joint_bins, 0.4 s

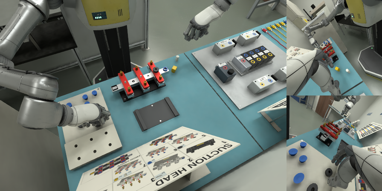R joints 62 50 -46 96 106 -80 -47, 634 -145 52, 0 0 -100, -18 98 0, 47, tips 13 19 134, 26 82 135, 7 83 136, -11 44 72. L joints -3 90 25 133 126 -75 -34, 393 354 152, 0 0 -100, -18 98 0, 28, tips 15 -20 122, 16 -82 123, 7 -47 80, -11 -43 71. Torso joints 630. Base. Camera 911 -21 642, -50 13 -86, 25 97 0

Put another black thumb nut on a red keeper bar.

125 128 125 128 126 132 125 81 129 135 128 128 122 128 128 121 128 128 128 128 128 128 128 128 129 128 128 69 128 128 128 128 128 128 128 128 128 128 128 128 127 128 128 128
